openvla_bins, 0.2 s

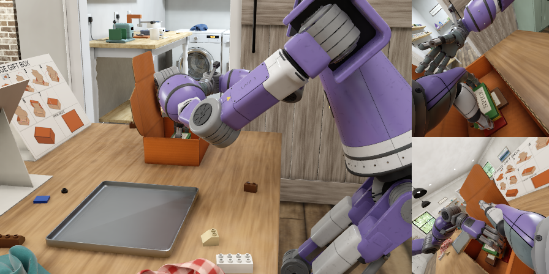R -38 -122 1509, 20 47 -86, -97 -1 -23, 28, tips 56 104 74, 27 143 97, 4 151 104, -18 145 97. L -75 -3 1464, -1 95 31, -14 30 -94, 84, tips 15 3 124, 21 -96 125, 4 -96 125, -13 -96 122. Base. Camera 1248, 1 -96 -29

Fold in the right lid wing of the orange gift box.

156 129 129 128 148 134 77 128 128 128 128 128 128 128 128 128 128 128 128 128 128 128 128 128 128 184 128 128 128 128 128 128 128 128 128 128 128 128 128 128 128
